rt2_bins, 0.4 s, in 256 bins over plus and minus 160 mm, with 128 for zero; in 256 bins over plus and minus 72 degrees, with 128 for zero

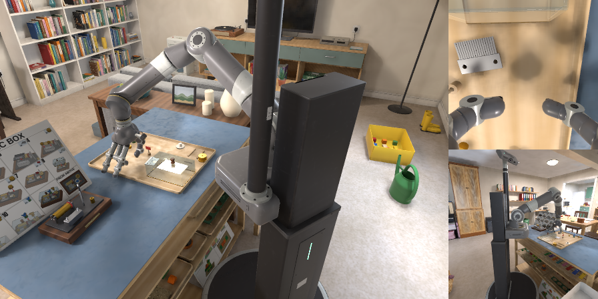R 573 348 840, 0 0 -100, -50 86 0, 46, tips 0 -35 159, 30 124 158, 0 34 163, -30 124 157. Base. Camera -539 561 1566, 72 -45 -54, -53 -85 0

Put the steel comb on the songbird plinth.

0 127 115 142 128 128 70 159 128 127 129 128 128 128 128 128 128 128 128 128 128 128 128
